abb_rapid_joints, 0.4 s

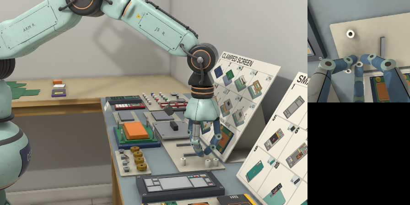R joints 25 48 67 4 57 -79, 558 -268 43, 1 0 -100, 62 79 0, 9, tips 0 -12 146, 11 6 146, -12 7 146. Torso joints 274. Base. Camera 250 -1191 410, 18 95 -24, 98 -19 -1
MoveAbsJ [25.0,48.2,67.3,4.1,57.0,-79.0], vmax, fine, tool0;
g_MoveTo 9.1;
Set_thumb [0.0,-11.6,145.9];
Set_index [10.8,5.8,146.3];
Set_middle [-11.8,7.1,146.5];
Set_torso [273.6];
Set_base [0.0,0.0,0.0];

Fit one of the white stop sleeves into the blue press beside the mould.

MoveAbsJ [18.7,35.9,87.2,3.2,49.4,-75.3], vmax, fine, tool0;
g_MoveTo 0.0;
Set_thumb [0.0,-8.8,144.0];
Set_index [5.9,3.8,143.3];
Set_middle [-7.9,4.1,143.5];
Set_base [0.0,-0.1,0.0];
